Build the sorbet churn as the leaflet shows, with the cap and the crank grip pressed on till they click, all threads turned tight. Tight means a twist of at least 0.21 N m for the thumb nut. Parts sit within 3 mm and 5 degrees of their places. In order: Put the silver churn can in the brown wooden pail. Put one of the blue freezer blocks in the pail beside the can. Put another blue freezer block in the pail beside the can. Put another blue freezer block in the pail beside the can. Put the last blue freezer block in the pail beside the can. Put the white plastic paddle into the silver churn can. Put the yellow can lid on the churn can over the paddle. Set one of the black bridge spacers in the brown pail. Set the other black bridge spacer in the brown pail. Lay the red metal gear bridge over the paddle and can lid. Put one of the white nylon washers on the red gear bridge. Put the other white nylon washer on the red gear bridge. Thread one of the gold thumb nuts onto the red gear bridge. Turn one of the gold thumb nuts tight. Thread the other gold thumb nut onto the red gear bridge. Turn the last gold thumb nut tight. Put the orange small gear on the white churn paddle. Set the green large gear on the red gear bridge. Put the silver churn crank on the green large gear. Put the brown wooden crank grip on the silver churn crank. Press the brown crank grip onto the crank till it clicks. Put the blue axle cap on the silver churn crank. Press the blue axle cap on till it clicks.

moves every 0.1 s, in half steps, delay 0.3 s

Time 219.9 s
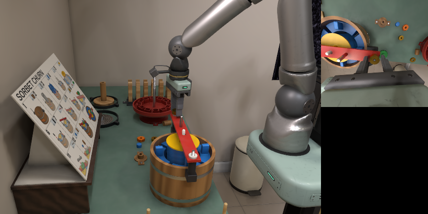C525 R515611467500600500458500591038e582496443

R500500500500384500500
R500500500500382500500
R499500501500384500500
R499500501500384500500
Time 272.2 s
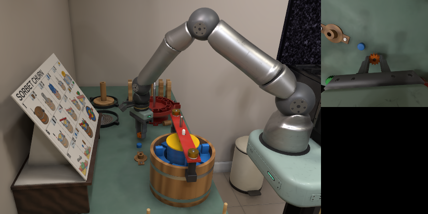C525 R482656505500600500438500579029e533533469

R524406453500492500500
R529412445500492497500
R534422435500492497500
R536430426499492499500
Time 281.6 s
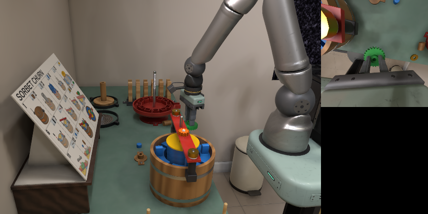C525 R531628486499600500461500592022e576498453

R480424438499488499500
R477434427499488499500
R473442420500488500500
R473448414499488501500
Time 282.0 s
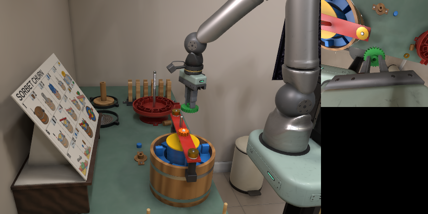C525 R528607478499600501454499589022e595493451

R471458412499488501500
R473476414500488500500
R475494422499488499500
R484516453499492499500
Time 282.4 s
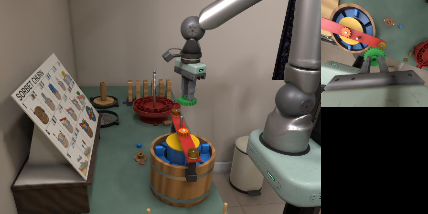C525 R523594461500600500446499584022e602492450

R494530483499496501500
R500520497
hold
R499500501
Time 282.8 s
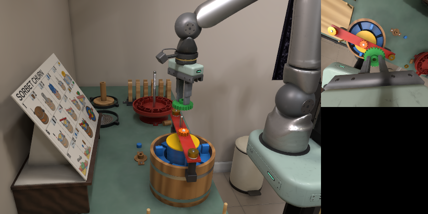C525 R518592445500600500440500580022e598492448

hold
hold
hold
R500514500
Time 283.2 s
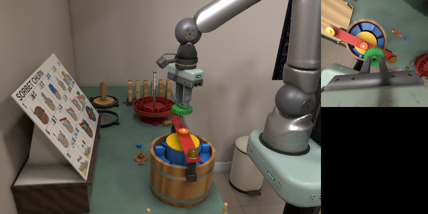C525 R518595445499600500439500579022e597492447

R500526500
R500524500
R501518501
R501520501
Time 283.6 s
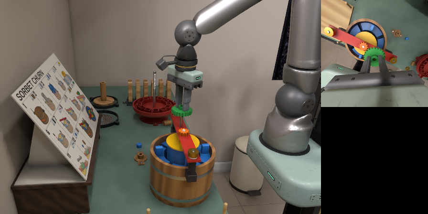C525 R518597445499600500439500579022e597493447

R500526500
R500532500
R500536500
R500530500
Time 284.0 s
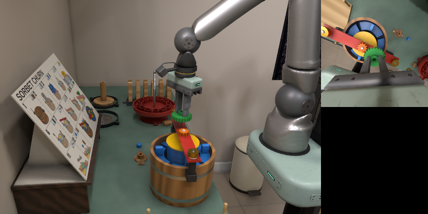C525 R518602445499600500439500579022e594493446

R500520500
hold
hold
hold
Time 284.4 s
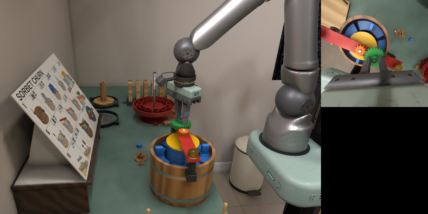C525 R518609445499600500439500579022e589494445

R500500500500500500522
hold
hold
hold
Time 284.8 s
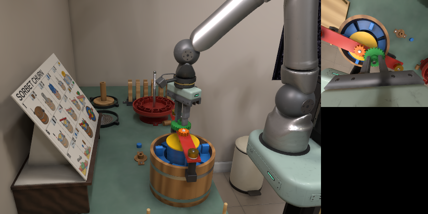C525 R518609445499600500439500579022e589494445

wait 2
R500478500
R500454500
R500432500
R492428506499502501500
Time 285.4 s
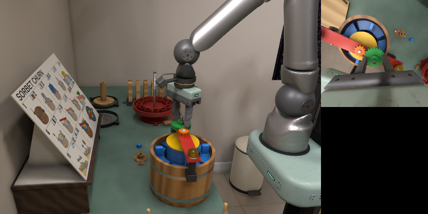C525 R518609445499600500439500579044e589494445

R468472527497504506500
R441526548492508511482
R425554553485516524500
R425556556479524535500
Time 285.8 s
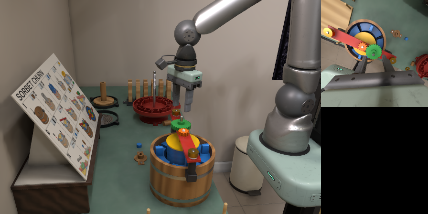C525 R516595446498600499440499580044e597493447

R428556556480524537500
R425560558483522534500
R427560557485522533500e431526547
R431560558486520531500
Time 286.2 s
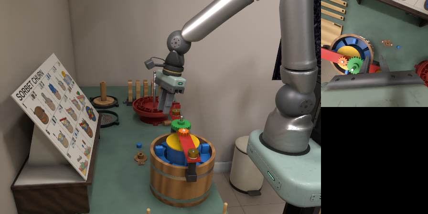C525 R501606458478597488451500587026e586495447

R434556556490518530500
R435552551495518528500
R442546547494516525500
R449542540493514524500
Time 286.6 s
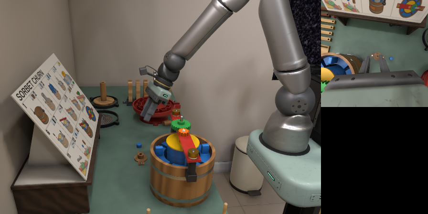C525 R485619470454587483465500594026e571500457

R452538537493514524500
R442542539495518528500
R430548546493522535500
R423554550495520534500
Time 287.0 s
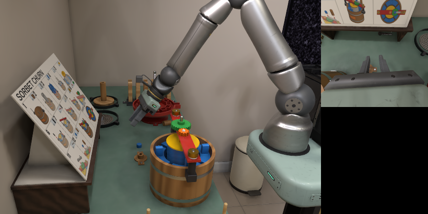C525 R472629480437576485476499597026e560509472

R423556547497516525500
R421554534499514521500
R420550525499512521500
R432540515500510517500
